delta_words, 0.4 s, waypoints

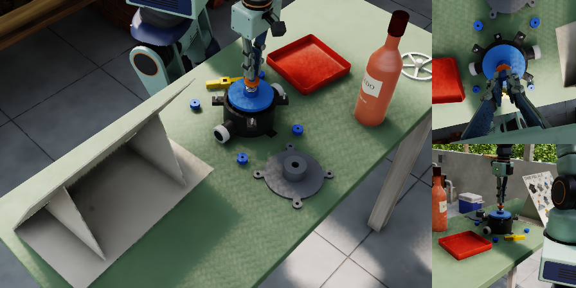R 82 824 920, 0 100 -1, -70 -1 -71, 9. Camera 992, 0 77 64, 100 0 0

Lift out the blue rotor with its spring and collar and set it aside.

R right 32 up 35 near 1 tipaway 0 close 9
